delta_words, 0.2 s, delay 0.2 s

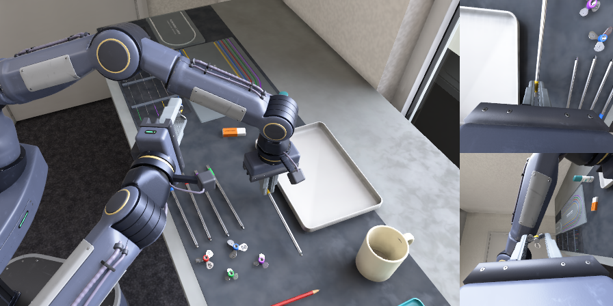R -88 490 522, 18 2 98, 13 99 -4, 35. L 96 738 542, -1 100 0, -93 -1 -36, 7. Camera 777, 1 75 66, 100 -1 0

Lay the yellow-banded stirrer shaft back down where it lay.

R right 14 down 5 near 5 tipaway 11 cw 2 tipleft 14 close 6 L right 1 down 25 near 1 tipaway 0 close 7
